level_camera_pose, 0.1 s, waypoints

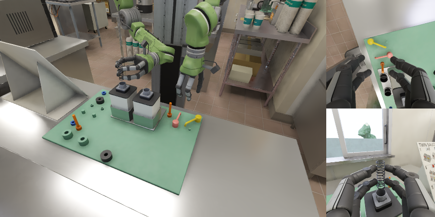R -149 304 578, -69 0 -73, -73 0 69, 15, tips 18 -15 146, 18 16 146, -18 16 146, -18 -15 146. L 115 359 531, 0 100 0, -60 0 -80, 59, tips 18 29 147, 18 -46 152, -18 -30 147, -18 30 146. Base. Camera 1353, 3 64 77, 100 -4 0
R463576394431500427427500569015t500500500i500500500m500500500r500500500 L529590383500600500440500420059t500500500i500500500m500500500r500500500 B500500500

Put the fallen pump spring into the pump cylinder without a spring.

R463578394431501427427502569001t500507498i500489496m500489496r500511496 L529590383500600500440500420060t500501500i500499500r500499500
